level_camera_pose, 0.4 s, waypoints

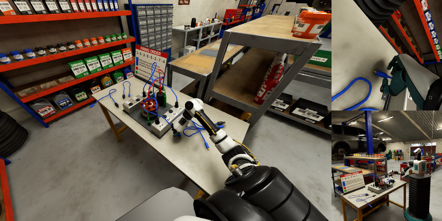R 87 616 442, -11 96 24, -69 10 -72, 16, tips 17 25 106, 17 69 108, 6 44 74, -10 40 66, -22 39 60. Base. Head -30 42. Camera 652, 1 69 72, 100 -1 0
R522654361489596524431510428016t500500500i500500500m500500500r500500500l500500500 B500500500 E500500

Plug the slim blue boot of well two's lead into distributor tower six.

R521660362489596524432511427016t500501500i500500499
